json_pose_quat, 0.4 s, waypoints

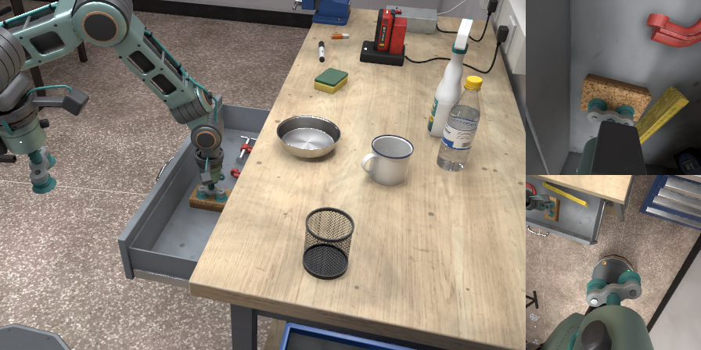R 453 1 386, 4 15 -99, 52 -85 -11, 40. L 546 420 30, 0 0 -100, 100 1 0, 0. Camera 895 -489 826, -19 78 -60, 97 24 1
{"right": {"position": [0.453, 0.001, 0.386], "rotation": [0.068, -0.960, -0.270, -0.039], "gripper": 0.040}, "left": {"position": [0.546, 0.420, 0.030], "rotation": [0.002, 0.704, 0.710, 0.001], "gripper": 0.000}}

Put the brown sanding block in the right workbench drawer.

{"right": {"position": [0.453, 0.002, 0.385], "rotation": [0.067, -0.960, -0.270, -0.039]}, "left": {"position": [0.546, 0.421, 0.027], "rotation": [0.004, 0.704, 0.710, 0.005], "gripper": 0.040}}
